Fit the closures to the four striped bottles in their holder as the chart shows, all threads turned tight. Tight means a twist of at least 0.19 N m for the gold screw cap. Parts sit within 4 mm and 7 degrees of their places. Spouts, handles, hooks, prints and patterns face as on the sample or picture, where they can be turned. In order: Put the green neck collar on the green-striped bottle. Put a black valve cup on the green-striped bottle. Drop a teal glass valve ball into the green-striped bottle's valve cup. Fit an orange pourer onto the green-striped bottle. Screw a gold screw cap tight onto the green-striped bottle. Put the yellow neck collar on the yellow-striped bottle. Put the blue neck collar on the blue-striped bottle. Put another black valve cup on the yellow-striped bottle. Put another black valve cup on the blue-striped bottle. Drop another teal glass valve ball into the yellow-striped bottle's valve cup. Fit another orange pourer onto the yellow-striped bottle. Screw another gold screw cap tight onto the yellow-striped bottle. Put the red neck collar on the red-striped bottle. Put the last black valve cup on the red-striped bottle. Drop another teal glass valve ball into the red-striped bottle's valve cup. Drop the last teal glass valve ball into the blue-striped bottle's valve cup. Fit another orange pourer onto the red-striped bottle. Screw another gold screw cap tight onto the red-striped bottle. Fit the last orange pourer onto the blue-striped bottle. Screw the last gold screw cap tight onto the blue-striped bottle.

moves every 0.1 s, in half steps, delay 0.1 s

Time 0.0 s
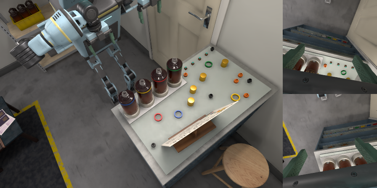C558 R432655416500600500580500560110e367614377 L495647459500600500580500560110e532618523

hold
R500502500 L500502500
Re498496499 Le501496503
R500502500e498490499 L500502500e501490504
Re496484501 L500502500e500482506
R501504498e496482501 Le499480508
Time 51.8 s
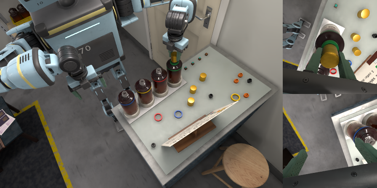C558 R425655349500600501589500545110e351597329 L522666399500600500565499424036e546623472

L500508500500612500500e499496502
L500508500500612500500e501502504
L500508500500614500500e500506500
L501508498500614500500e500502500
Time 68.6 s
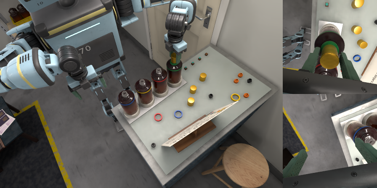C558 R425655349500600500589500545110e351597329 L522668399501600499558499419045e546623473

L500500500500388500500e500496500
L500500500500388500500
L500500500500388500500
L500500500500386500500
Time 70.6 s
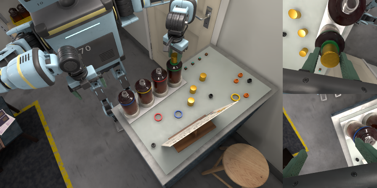C558 R425655349500600501589500545110e351597329 L522668399500600499431501573045e546622473

L500500500500500500460
L500500500500500500490
L500500500500500500490
L500500500500500500490
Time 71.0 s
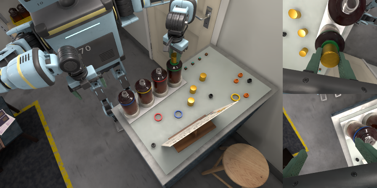C558 R425656349500600501589500545110e351597329 L522668399500600499431501573036e546622473

hold
hold
hold
hold
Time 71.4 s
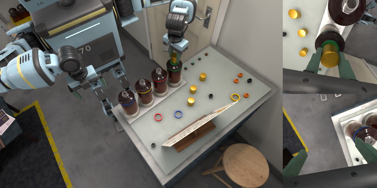C558 R425656349500600501589500545110e351597329 L522668399500600499431501573036e546622473

L500512500500506500500
L500522500500520500500
L500524500500556500500
L500524500500592500500e499502502
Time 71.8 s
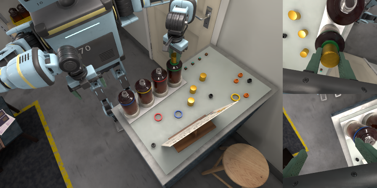C558 R425655349500600500589500545110e351597329 L522668399500600499436501577036e546622473

L500524500500610500500e499500502
L500524500500614500500
L500524500500612500500
L500524500500612500500
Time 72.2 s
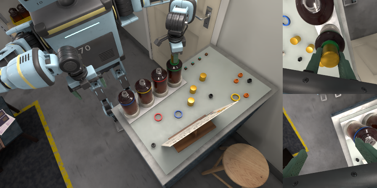C558 R425656349500600501589500545110e351597329 L522668399500600499505501600036e546622472

L499524502500614500500
R503500499 L503502499500496500500
hold
hold
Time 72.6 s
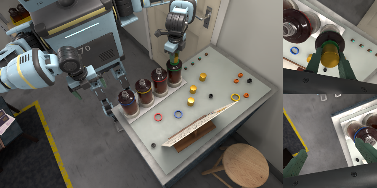C558 R425656349500600501589500545110e351597329 L522668399500600500554500584036e546623472

hold
hold
hold
L503514499
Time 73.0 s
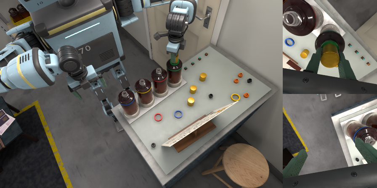C558 R425656349500600500589500545110e351597329 L522668399500600500542500591036e546623472

L503526499500502500500
L503528499500518500500
L503528499500536500500
L503530499500538500500
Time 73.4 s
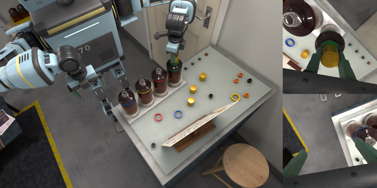C558 R425656349500600500589500545110e351597329 L522668399500600499546500589036e546623472

L502530501500530500500
L502530501500518500500
hold
L502530501
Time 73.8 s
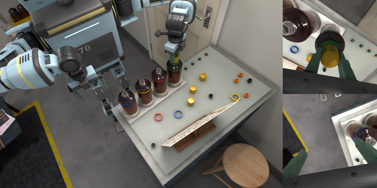C558 R425656349500600501589500545110e351597329 L522668399500600499561500579036e546623472

hold
L502528501
L502518501
L502508501500506500512
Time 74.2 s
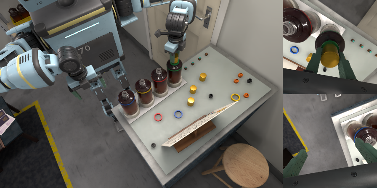C558 R425656349500600501589500545110e351597329 L522668399500600499561500579036e546623472

L502506501
hold
hold
L498496499
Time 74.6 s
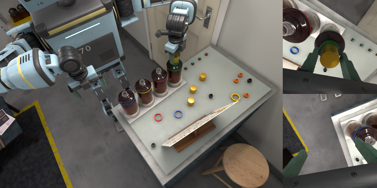C558 R426656349500600501589500545110e351597329 L522669399500600499563500578048e546624472

L498488499e500488500
L500476500
L503462499
L500454500
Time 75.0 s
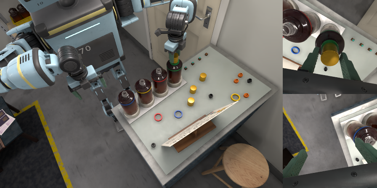C558 R425656349500600500589500545110e351597329 L522666399500600499563500577048e546622472

L500454500
L500460500
L501476498
hold
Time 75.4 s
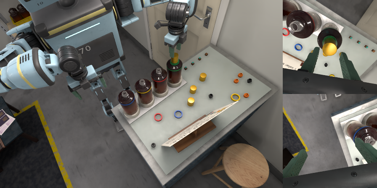C558 R425655349500600500589500545110e351597329 L522656399500600499563500577048e546619471

hold
hold
hold
hold
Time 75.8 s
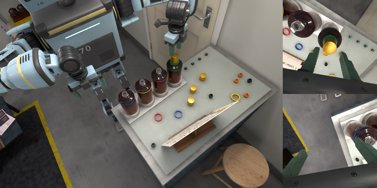C558 R425656349500600500589500545110e351597329 L522655399500600499563500577048e546619470

L498504499
hold
L500502500
hold
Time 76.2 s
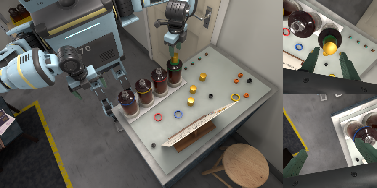C558 R425656349500600500589500545110e351597329 L522655399500600499563500577048e546619470

hold
B500502496
B501507484
B503514467
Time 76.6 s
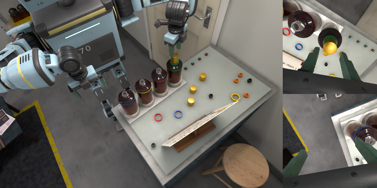C558 R425656349500600501589500545110e351597330 L522655398500600499564500577048e546619470

B505521450
B506525439
B507527435
B507528434
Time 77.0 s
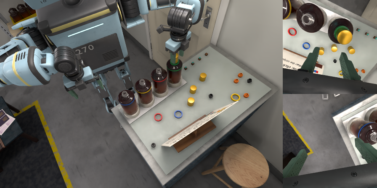C558 R421656349500600500594500533110e345597340 L524655385500600499573500568048e557619453

B506525440
B505520450
B503514466
B501507483
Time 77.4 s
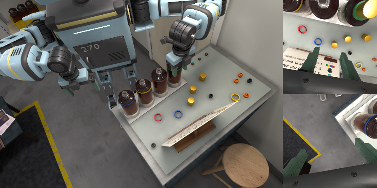C558 R416656350500600500599500515110e339597354 L523655367500600499584500554048e568619427

hold
hold
hold
hold
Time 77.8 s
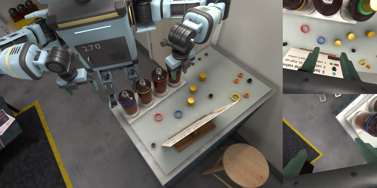C558 R415656350500600500599500512110e338597357 L522655364500600499586500551048e569619423

hold
hold
hold
L515512501500500500512
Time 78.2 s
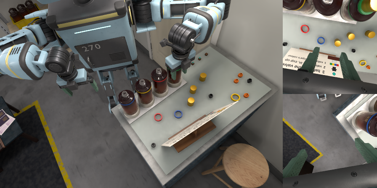C558 R415656350500600501599500512110e338597357 L522655364500600499586500551048e569619423

L534526501
L552544501
L565558501
L578562501
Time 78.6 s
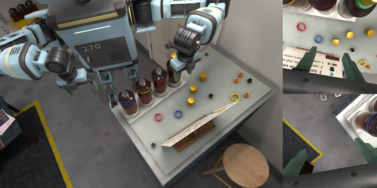C558 R414656350500600501599500512110e338597357 L529660364500600499586500551060e570622428

L586558501
L589556500
L590556501
L590552501
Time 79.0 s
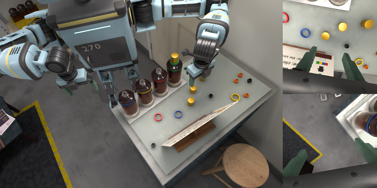C558 R415656350500600500599500512110e338597357 L547674364500600500586500551060e572626437

L590552501
L590552501
L589552500
L589552500
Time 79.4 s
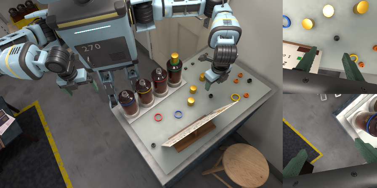C558 R415656350500600500599500512110e338597357 L566685364500600500586501551060e572627441

L589556500
L587558500
L583560498
L577562498e496508467
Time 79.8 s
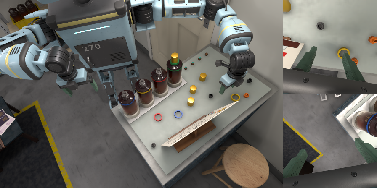C558 R415656350500600500599500512110e338597357 L583696364499600500586501551060e572630439

L568564500
L549556498
L527546501
L511524499
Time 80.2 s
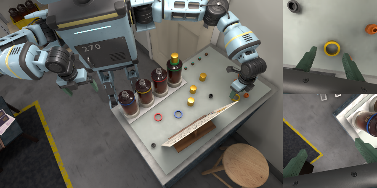C558 R415656350500600500599500512110e338597356 L600711363499600500586501551060e571632432

L503508499
hold
hold
hold
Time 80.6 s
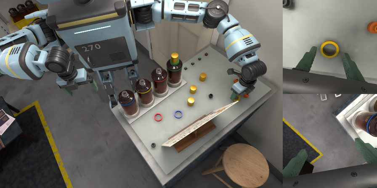C558 R414656350500600500599500512110e338597357 L601714363500600499586501551060e571633430

hold
L499498502
hold
hold
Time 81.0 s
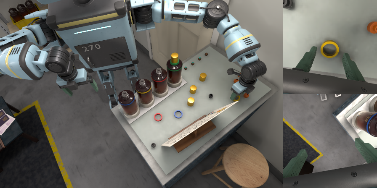C558 R415656350500600501599500512110e338597356 L601714363500600499586501551060e571633430

hold
L498510499
L498520499
L500524500
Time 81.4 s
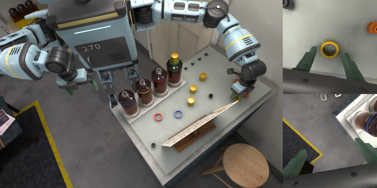C558 R415656350500600501599500512110e338597356 L601714363500600499586501551060e571634430

L501522498
L500516500
L500510500
hold
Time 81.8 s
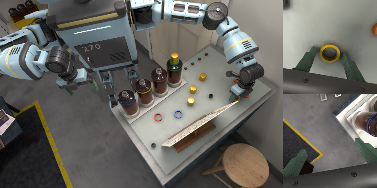C558 R415656350500600501599500512110e338597356 L601719363500600499586501551060e570635429

hold
L500500500500500500460
L500500500500500500460
L500502500500500500460
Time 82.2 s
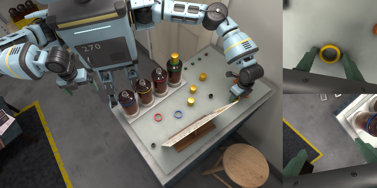C558 R415656350500600501599500512110e338597356 L601719363500600499586501551053e570635428

L500502500500500500490
L500502500500500500490
L500502500500500500490
hold
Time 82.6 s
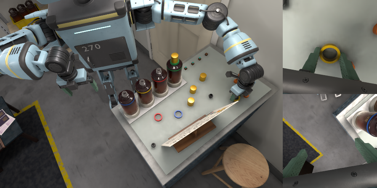C558 R414656350500600501599500512110e338597356 L601719363500600499586501551044e570635428

hold
hold
hold
L491482501
